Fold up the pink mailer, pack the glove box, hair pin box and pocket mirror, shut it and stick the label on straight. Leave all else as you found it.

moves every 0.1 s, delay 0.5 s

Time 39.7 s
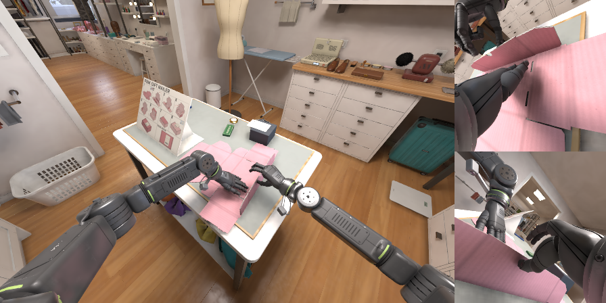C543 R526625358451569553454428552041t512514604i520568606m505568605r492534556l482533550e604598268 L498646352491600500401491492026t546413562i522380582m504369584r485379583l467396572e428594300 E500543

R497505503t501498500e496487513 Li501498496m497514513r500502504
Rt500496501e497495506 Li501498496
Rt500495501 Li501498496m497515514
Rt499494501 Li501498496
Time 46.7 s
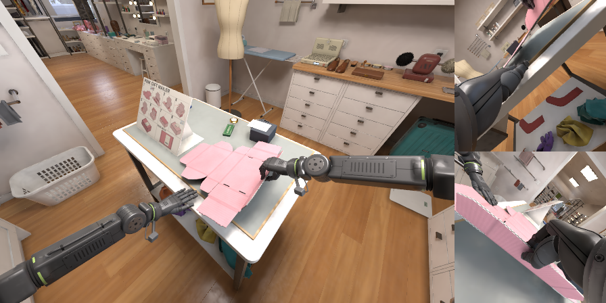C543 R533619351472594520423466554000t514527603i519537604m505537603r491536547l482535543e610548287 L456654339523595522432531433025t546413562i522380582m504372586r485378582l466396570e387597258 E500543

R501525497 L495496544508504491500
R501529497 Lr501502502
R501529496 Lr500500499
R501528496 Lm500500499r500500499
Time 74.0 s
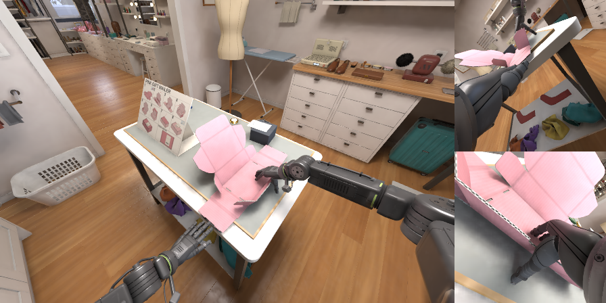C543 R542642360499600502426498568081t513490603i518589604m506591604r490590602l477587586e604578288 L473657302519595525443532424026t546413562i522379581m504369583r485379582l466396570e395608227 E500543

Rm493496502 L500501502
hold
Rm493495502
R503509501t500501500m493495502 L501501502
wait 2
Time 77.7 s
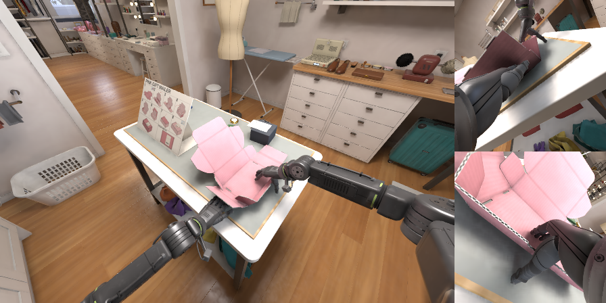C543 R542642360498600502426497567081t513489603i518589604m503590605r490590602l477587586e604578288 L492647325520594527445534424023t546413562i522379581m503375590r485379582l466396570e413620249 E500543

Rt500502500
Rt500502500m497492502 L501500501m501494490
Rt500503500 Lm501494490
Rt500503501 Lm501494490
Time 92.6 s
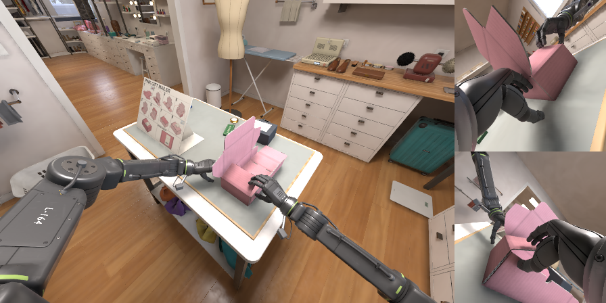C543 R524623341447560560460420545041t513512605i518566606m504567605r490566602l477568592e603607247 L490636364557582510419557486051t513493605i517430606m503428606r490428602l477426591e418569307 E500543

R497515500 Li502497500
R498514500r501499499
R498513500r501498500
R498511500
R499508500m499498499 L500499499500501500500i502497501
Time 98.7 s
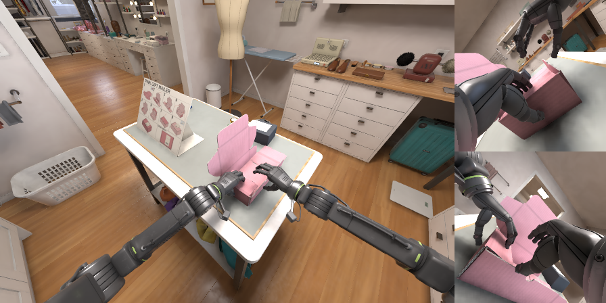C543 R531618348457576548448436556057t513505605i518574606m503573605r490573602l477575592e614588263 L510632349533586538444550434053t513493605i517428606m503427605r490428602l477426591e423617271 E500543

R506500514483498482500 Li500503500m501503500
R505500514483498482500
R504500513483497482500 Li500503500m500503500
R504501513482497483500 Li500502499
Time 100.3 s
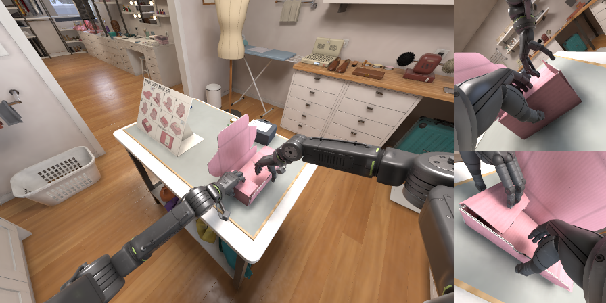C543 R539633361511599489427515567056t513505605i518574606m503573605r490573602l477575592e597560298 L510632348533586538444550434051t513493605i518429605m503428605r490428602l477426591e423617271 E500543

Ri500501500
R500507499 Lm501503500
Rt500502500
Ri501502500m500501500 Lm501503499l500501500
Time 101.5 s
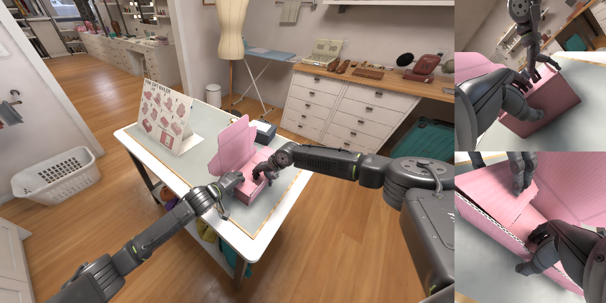C543 R538641363514598487428519566054t513505604i518572605m503573605r490573602l477575592e593564301 L510632350532587537443549434049t513490605i518428605m503429605r490432602l477433591e424617273 E500543

Rt500499500i501506499m500503500 L498505500492500506500t499495500i500505500m500505500l500502500
L498504499492500507500r500502500l500502500
L498504499492500507500t500496500i500505500m500504500r500502500l500503500
Ri501507500m500504501 L498503499493499507500t500496499m500504499r500503500l500503500
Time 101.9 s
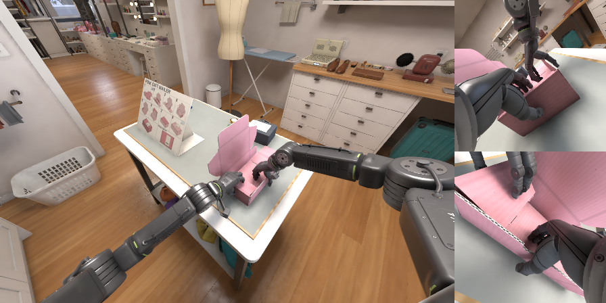C543 R538640363514598487428519566054t513506604i517572606m503573605r490573602l477575592e593564301 L509634350528590532441543432043t514485604i518430605m504430605r490432602l477432592e424615276 E500543

L498503498493499506500t500496499i499505499m500504499l500503500
L498502499494500505500t500496499i499505499m500504499r500503500
Ri500507500 L498502499495500504500m500504500l500502500
Rt500501500i500508500 L497502498496500503500t500497500m500503501r500501500
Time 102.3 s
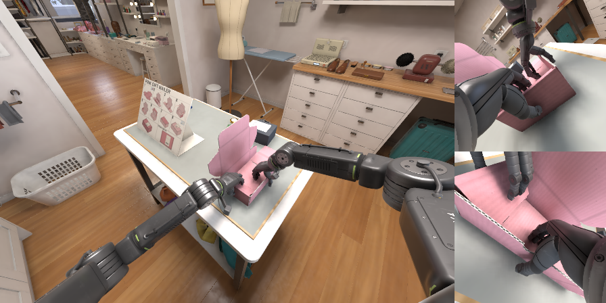C543 R538641363514598487428519566055t513505604i518572605m504573605r490573602l477575592e592564301 L509635349521595525438533429036t513482604i518433606m504433605r490434602l477435592e425613279 E500543

L497501498497500502500t500496500i500504500r500501500
Lt500495500i500505500m500503500l500502500
Rm499504501 L498501499t500494499i500506499m500504499r500501500l500502500
Lt500493498i500508499m500506499r500502500l500503500
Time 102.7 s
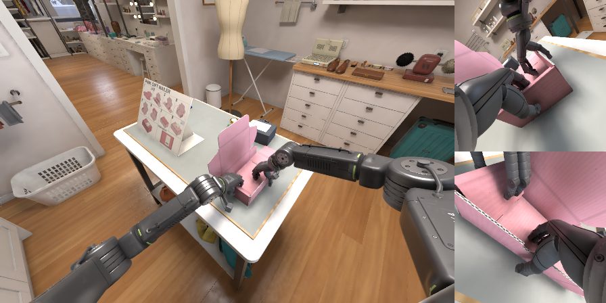C543 R538641363514598487428519566055t513505604i518572605m504573605r490573602l477575592e592564301 L508636348515597518437524426029t513478603i517436605m504436604r490437602l477438592e426612281 E500543

Rt499500500i500509500 Lt501492498i500508499
Lt501492498i500508499m500505499r500502500l500502500
Lt501491497i500508498m500505499r500502500l500502500
Lt501489496i500508498m500505499l500503500
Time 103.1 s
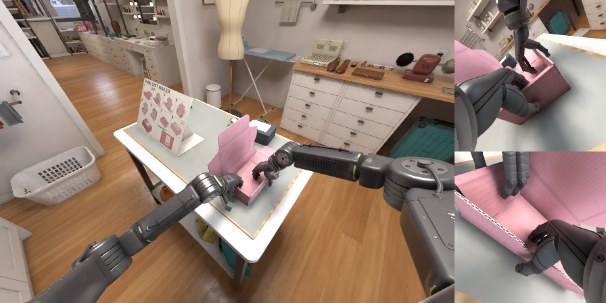C543 R538640363514598487428519566055t513505604i518572605m504573605r490573602l477575592e593564301 L508636348514598516436521426023t513473603i518438605m504437605r490437602l477440592e426612282 E500543

Ri501510499 Lt501488496i499509498m500505499r500502499
Lt501487496m500505499r500502499l500501500
L499500500t501486495i499510498m500506499
Rt500500501 Lt502484494m500506498l501501500
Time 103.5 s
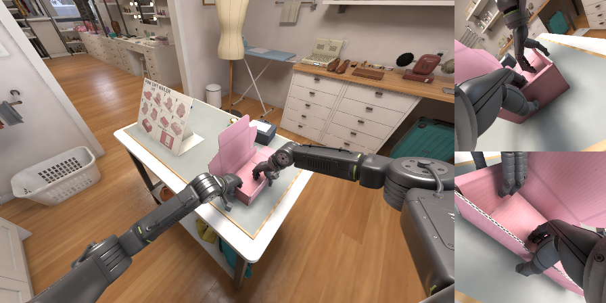C543 R538640363514598487427519566055t512505604i517572606m503574605r490573602l477575592e593564301 L507637348514598516436521426016t513471603i518442605m504441605r490441602l477443592e426612282 E500543

Rt501500501i501511499 L499500500t502482493i500511497m500507498
Ri501511498 Lt502481493i500512497
Rt501502500i500506499m500501500r500498500l500498500 Lt502480492i500513497m500508498r500502500
Rt501514499i500496500m500496500r500495500l500495500 L499501501t502479491i499514496m500509497
Rt501526497i500488500m500493500l500496500 Lt502478490i499515495
Rt501525496i500488499m500493499l499499499
Rt501512498i500488499m500494499l499501498 Lt503476489i500516495m500509497r500503500l500502500
Rt500506498i500490499m500494499r500494500l499497498 Lt503475488m500510497
Rt500501500i500497501m500496501r500492500l500494498 L498501500t503474487i500516495
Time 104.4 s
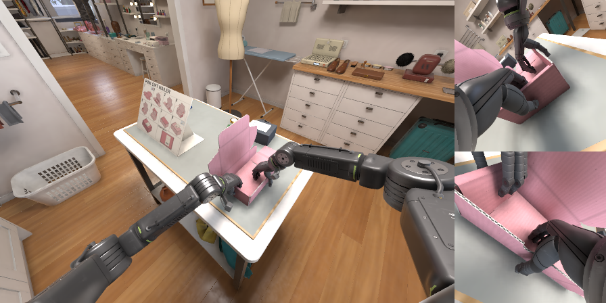C543 R538641363514598487427519566053t513507605i518572605m503573605r490571602l478571593e593564301 L507636348514598516436521426015t513470603i518443606m503442606r490442602l477443592e426612282 E500543

Rt500497501i500502501m500499501 L498501500501499499500t503473486i499517494r500504499l500502500
Rt500496501i500504501 L498501499506499495500t503472485m501510496
Rt500496501 L497501499511499491500
Rt500496500m500502500 L496501498515500488500t504471484i499519493m500511496l500503499
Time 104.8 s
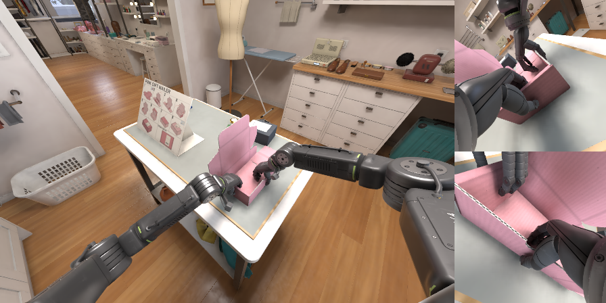C543 R538641362514598487428519566029t513522603i518561604m503565604r490567602l477567592e592565301 L507636348514598516436521426015t513470603i518443605m503443605r490442602l477444592e425612282 E500543

Rt500497500i500505501m500502501 L496501498514500488500t504470483m500511496r500505499l500504499
L498500499506500495500
Rt500498500 L500499501496499503500
Ri500506501 L502499503488499509500t504471483i500516494r500504499l501505499
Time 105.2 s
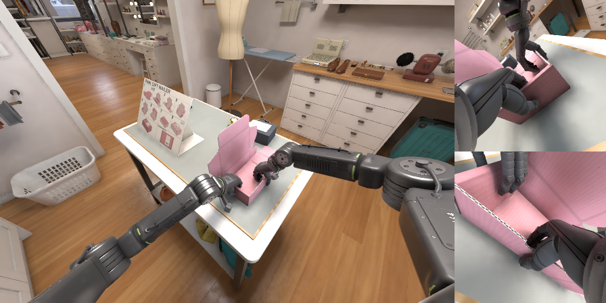C543 R538641362514598487428520566032t513517604i517560605m503563604r490561602l477563591e592564301 L507636347517596520437527427014t513470603i517443605m504443606r490443602l477444592e424613279 E500543

Rt500502500i500502501m500499501r500496500l500496500 L502499504486499511500
L502499503489499509500t505469481i500517493r500504499
Li500516493
Lt505468480
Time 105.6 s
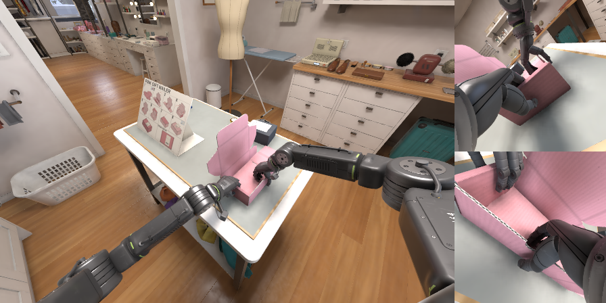C543 R538641363515598487428520566035t513514604i517560605m503563605r490561602l477563591e592564301 L507637347524593528439537430008t513467602i517447604m504447605r490445602l476444592e422615275 E500543

Li500515494l500502500
Lr501503499
Li500513495l500502500
Ll500503500
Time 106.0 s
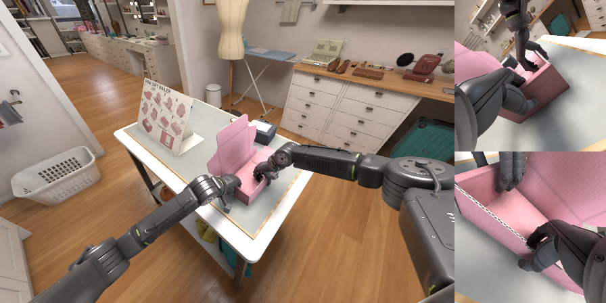C543 R538641363515598487428520566034t513514604i517560605m503562605r490557602l477559591e592565301 L507637347514598516436522426007t513468602i517448604m504448604r489447601l477446591e425612281 E500543

hold
L501501502498500502500
L502502502494500505500m500504499
L502503502492500506500t504468480i498516494m500507498l500504499
L502504502492500506500
L502505502
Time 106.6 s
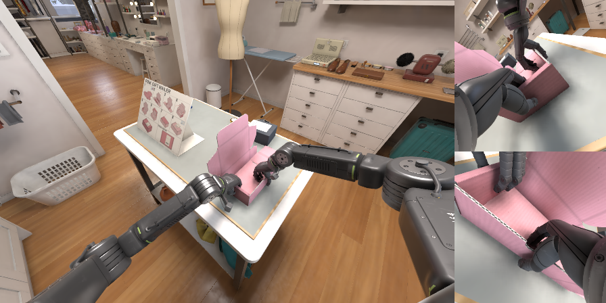C543 R538641363514598487428520566033t513515604i517559605m503562605r490557602l477559591e592565301 L507637347513598516436521426004t513466602i518450604m504449604r490448601l477447592e426612281 E500543

L501505502497499503500t505467479
Ri501503500 Ll501503500
hold
Lm500506498
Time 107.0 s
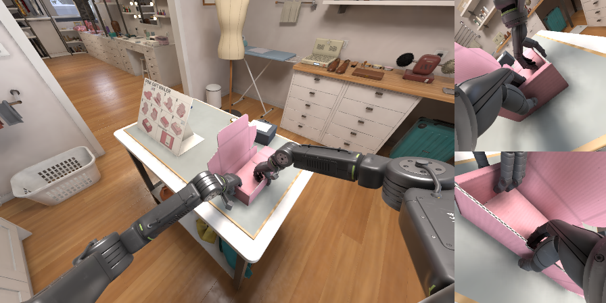C543 R538641363515598487428520566033t513515604i517560605m503562605r490557602l477559591e592565301 L507637347509599510435514425003t513466602i517450604m504449604r490448601l476448591e428610285 E500543

hold
hold
L500502503499500500500t504475487i501511496m501504499
L500500504499501500500t501492497i500503499m500501500r500501500l500501500
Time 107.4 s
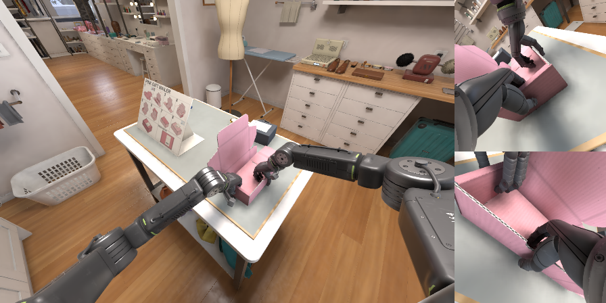C543 R538641363515598487428520566033t513515604i517560605m503562605r490557602l477559591e592565302 L507637348506600507435509425003t513466602i516451604m503450604r490449601l476449592e429610286 E500543

L500499504t500501500i500499500m500499500r500499500l500499500
L500500503500500500500i499498500m500498500r500498500l500498500
Lt499500499i499497500m500497500r500497500l500497500
L500498500t499500499i500497500m500497500r500497500l500497500
L500487500t498506500i500493501m500493501r500493501l500492500
L500474500t498512501i501490501m500491501r500490501l500491500
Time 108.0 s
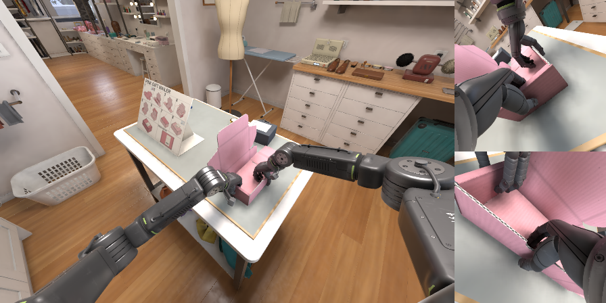C543 R538641363515598487428520566033t513515604i518560604m503562605r490557602l477559591e592565301 L507637348506600506434509425005t513468603i516451604m503450604r490449601l476449592e429609286 E500543

L500463499t499512501i501493501r499493501l500491500
L500460498t500507501e496484517
L499468491499500501500i501499500e490481517
L497480484497500503500i501499500e486481515
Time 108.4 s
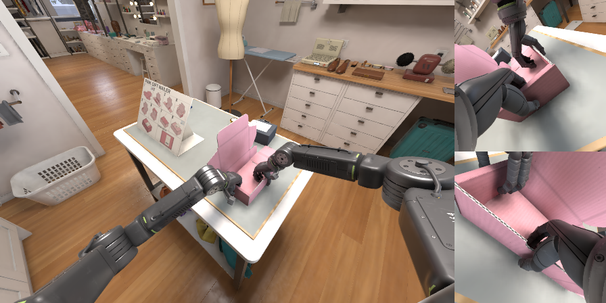C543 R538641362515598487428520566033t513515604i518560604m503562605r490557602l477559591e592564301 L507637348506600507435509425013t514472603i516447604m503447604r490446601l476446592e429609286 E500543

Re497499502 L495494483e485485509
L495503487e487491503
L496509493e491496499
L498510497
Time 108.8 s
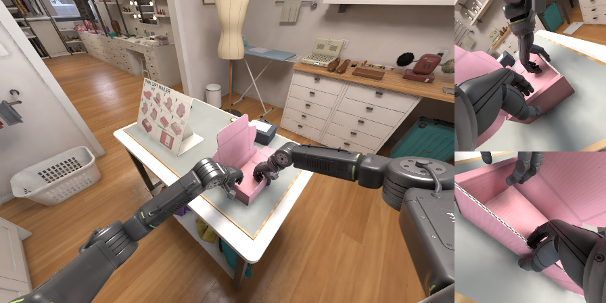C543 R538641362515598487428520566033t513515604i518560604m503562605r490557602l477559591e592564301 L507626348506600507435509425032t512484604i517439605m503438605r490438602l477436592e427605290 E500543

L499508498
L500505499
hold
hold
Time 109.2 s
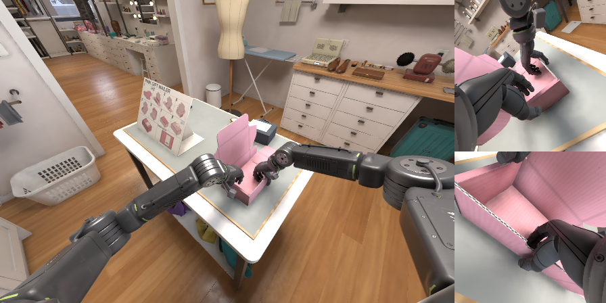C543 R538641362515598487428520566033t513515604i518560604m503562605r490557602l477559591e592563301 L506623343503600505435506424033t512484604i518438605m503438605r489438602l477436592e423601292 E500543

L500505499
L500507499m500499501
L500509499
L499510499m500499502
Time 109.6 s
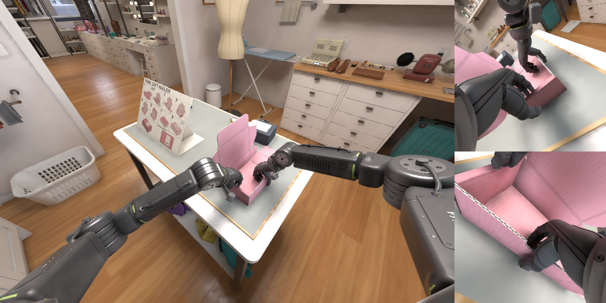C543 R538641362515598487428520566033t513515604i518560604m503562605r490557602l477559591e592564301 L506625343504600505435506425033t512484604i518438605m503438604r489438602l477436592e423601292 E500543

L499510499
L499509499m501498503
L499505499i500499500
L499500499m501498504
Lm500497504
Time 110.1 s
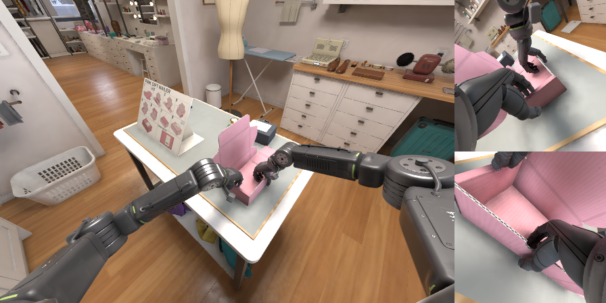C543 R538641363515598487428520566033t513515604i518560604m503562605r490557602l477559591e592564301 L506626343504600505435507425032t512484604i518438605m503439603r489438602l477436592e423602292 E500543

hold
L500502499
hold
hold
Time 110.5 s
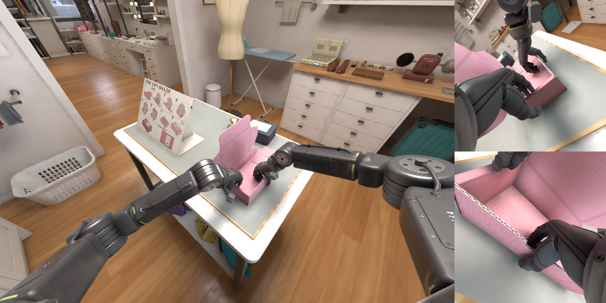C543 R538641363515598487428520566033t513515604i518560604m503562605r490557602l477559591e592564302 L506626343504600506435507425033t512484604i518438605m504439604r489438602l477436592e423602292 E500543

L499493498t500495500i500504500m500506500r500505500l500505500e496491506
L497484496500501499500m500507499e490485509
L488482490504504495500i500504500m500508498r500505500l500505500e473487499
L478484481508509490500t500496500i500504500m500507499r500505500l500505500e458495481
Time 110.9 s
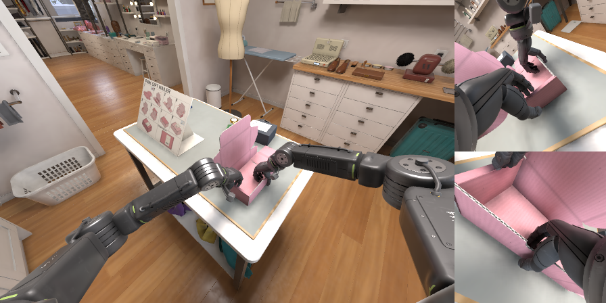C543 R538641362515598487428520566033t513515604i518560604m503562605r490557602l477559591e592564301 L506625343504600505435506425033t512484604i518438605m503438606r489438602l477436592e423601292 E500543

L468490475512512487500t500496500i500504500m500505500r500505500l500505500e447503462
L465492472513514485500t500496500i500504500m500505500r500505500l500506500
L464495477513515485500t500496500i500504500m500504500r500505500l500506500
L465496483511517485500t500496500i500504500r500505500l500505500
L466498495508519486500t500496500i500504500
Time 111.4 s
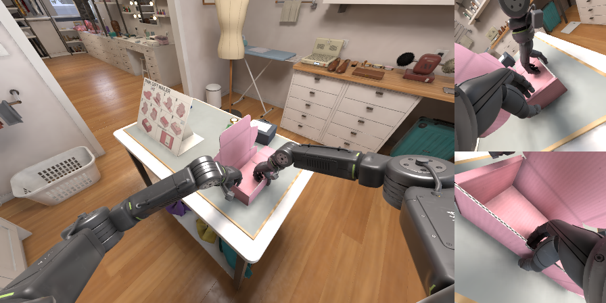C543 R538641362514598487428520566033t513515604i518560604m504561605r490557602l477559591e592563301 L504621341506600507433509426023t512479604i518442605m503446605r489443602l477441592e416598292 E500543

L466499506505521487500t500496500i500504500
L466500516503522489500t501496499i500502500m500501500
L466500523502521489500t502484494i500508497m500505498
L468499527502522489500t500497499i500502499m500501499
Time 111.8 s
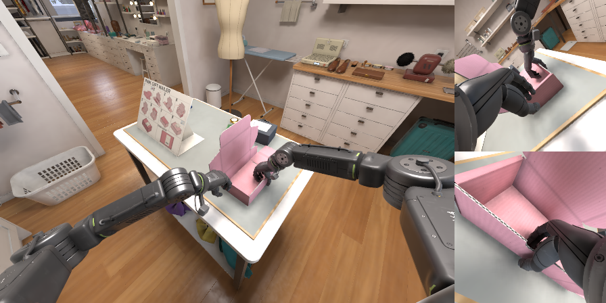C543 R538641362515598487428520566033t513515604i518560604m503562605r490557602l477559591e592563301 L494619334523596518426530439012t512474604i518447605m503452605r489449602l476448592e399597278 E500543

L470499527502522489500t501489496i500506498m500503499
L474499528502524488500t501490496i499506498m500502499
L481500529502523489500t502482491i499511496m500505498
L503500534502518491500t500507503i500497501m500497501
